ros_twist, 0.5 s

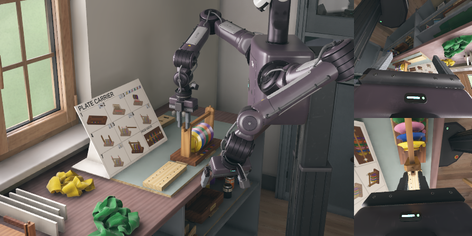R 375 -213 187, -2 -2 -100, -87 49 1, 26. L 259 366 239, 15 -55 -82, 96 27 0, 110. Base. Camera 387 1724 973, 1 -93 -36, -100 -1 0

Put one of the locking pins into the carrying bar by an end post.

right_twist: {linear: {x: 0.057, y: -0.130, z: 0.086}, angular: {x: 0.04, y: -0.05, z: -0.15}}
right_gripper: {position: 0.026}
left_twist: {linear: {x: 0.000, y: 0.000, z: 0.000}, angular: {x: 0.00, y: 0.00, z: 0.00}}
left_gripper: {position: 0.110}
cmd_vel: {linear: {x: 0.000, y: 0.000}, angular: {z: 0.000}}
